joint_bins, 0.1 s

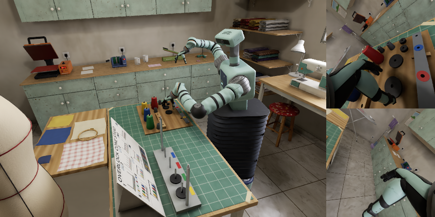R joints 140 116 -107 128 -130 103 -150, 400 -400 1141, 0 0 -100, 91 -42 0, 81, tips 13 -10 103, 18 89 104, 3 90 105. L joints 68 43 -58 109 71 -88 77, 513 43 918, 0 0 -100, -90 44 0, 66, tips 13 0 105, 20 -79 105, 5 -79 106. Torso joints 231. Base. Camera 488 1316 1607, 5 -88 -48, -100 -3 -4

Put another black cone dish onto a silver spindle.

128 128 128 128 128 128 128 255 128 128 128 128 128 128 128 128 128 126 127 127 127 125 130 127 207 128 128 128 128 128 128 128 128 128 128 128 128 128
